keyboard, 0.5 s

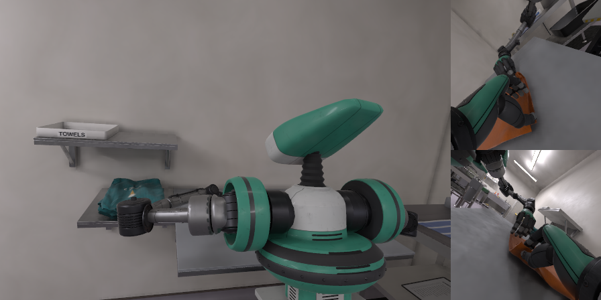R 253 501 1005, -64 75 -16, -73 -66 -16, 0, tips 14 44 123, 17 60 127, 4 57 126, -12 50 122, -27 51 110. L 123 508 945, 29 95 8, -93 30 -20, 49, tips 15 -15 124, 21 -79 125, 4 -79 126, -13 -80 122, -27 -82 109. Base. Camera 1354, 2 19 98, 100 -9 0

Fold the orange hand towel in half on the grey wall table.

R> d4 w1 L> z3
